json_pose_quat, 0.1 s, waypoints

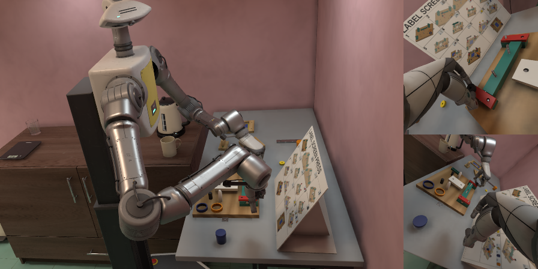R 465 -298 151, 0 0 -100, 13 99 0, 17, tips 16 27 122, 17 75 123, 7 47 80, -11 43 71. L 502 70 63, 0 0 -100, -80 60 -1, 9, tips 17 -33 122, 18 -68 123, 7 -48 68, -11 -46 60. Base. Camera 399 -1259 922, -7 89 -45, 99 3 -11
{"right": {"position": [0.465, -0.298, 0.151], "rotation": [0.001, -0.067, -0.998, 0.000], "gripper": 0.017, "thumb": [0.016, 0.027, 0.122], "index": [0.017, 0.075, 0.123], "middle": [0.007, 0.047, 0.080], "ring": [-0.011, 0.043, 0.071]}, "left": {"position": [0.502, 0.070, 0.063], "rotation": [0.001, -0.450, 0.893, -0.003], "gripper": 0.009, "thumb": [0.017, -0.033, 0.122], "index": [0.018, -0.068, 0.123], "middle": [0.007, -0.048, 0.068], "ring": [-0.011, -0.046, 0.060]}, "base": [0.000, 0.000, 0.000]}

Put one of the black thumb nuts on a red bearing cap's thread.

{"right": {"position": [0.465, -0.299, 0.151], "rotation": [0.000, -0.067, -0.998, 0.001], "thumb": [0.016, 0.028, 0.122]}, "left": {"position": [0.501, 0.071, 0.059], "rotation": [-0.001, -0.450, 0.893, 0.003], "gripper": 0.000, "thumb": [0.015, -0.040, 0.120], "index": [0.019, -0.061, 0.121]}, "base": [0.000, 0.000, -0.001]}
